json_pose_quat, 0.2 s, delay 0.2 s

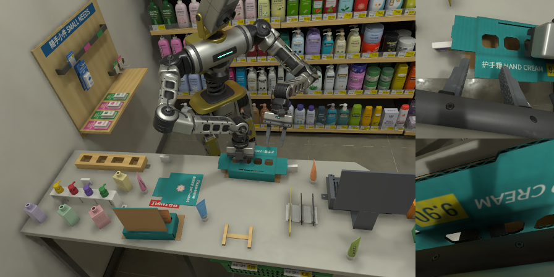R 421 -147 16, 17 -13 -98, 67 74 2, 13. L 454 -3 111, 34 -45 -82, -77 -64 4, 46. Base. Camera 1183 -550 1027, -69 25 -68, 47 87 -15
{"right": {"position": [0.421, -0.147, 0.016], "rotation": [0.104, 0.361, 0.926, -0.031], "gripper": 0.013}, "left": {"position": [0.454, -0.003, 0.111], "rotation": [0.142, 0.868, -0.399, 0.260], "gripper": 0.046}, "base": [0.000, 0.000, 0.000]}

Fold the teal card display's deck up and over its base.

{"right": {"position": [0.420, -0.146, -0.003], "rotation": [0.119, 0.359, 0.924, -0.045], "gripper": 0.009}, "left": {"position": [0.499, -0.026, 0.098], "rotation": [0.051, 0.921, -0.368, 0.118]}}
